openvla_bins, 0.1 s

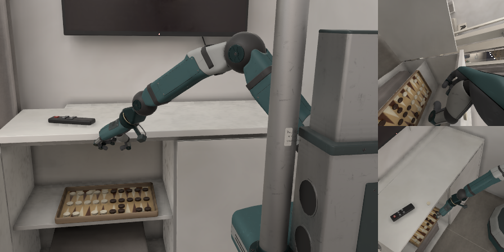R -249 80 1249, -3 66 75, -100 0 -3, 24, tips 16 20 106, 16 74 108, 6 43 74. Camera 1091, 1 -96 -26

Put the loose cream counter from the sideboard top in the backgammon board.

128 110 125 127 130 130 64 128 128 128 128 128 128 128 128 128
